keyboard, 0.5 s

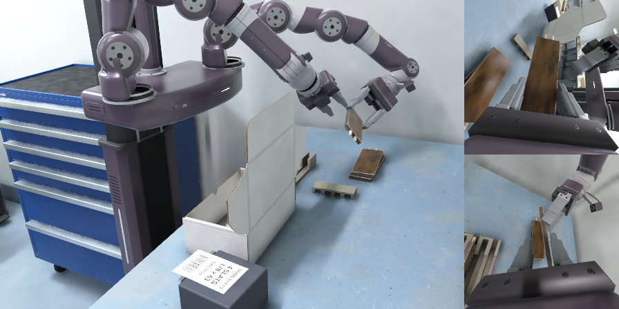R 267 367 1157, 62 62 48, 77 -61 -22, 35. L 345 413 1201, -73 44 -53, -59 -79 17, 62. Base. Camera 571, -2 40 92, 100 5 0

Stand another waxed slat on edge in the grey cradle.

R> d28 f20 w8 i1 q1 L> x14
